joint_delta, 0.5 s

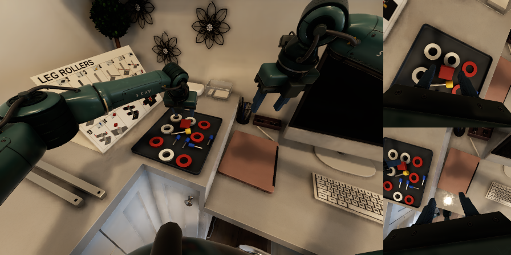R joints 100 59 -76 114 -90 99 55, 449 -255 212, 28 0 -96, -1 -100 0, 56. L joints 89 2 -91 58 -106 68 42, 634 -43 81, 42 -14 -90, -29 -96 1, 54. Torso joints 419. Base. Head -7 40. Camera 114 -10 442, 76 -9 -64, -12 -99 0

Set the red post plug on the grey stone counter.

R500501500500500500499500 L471562432663292391700500 B500500500
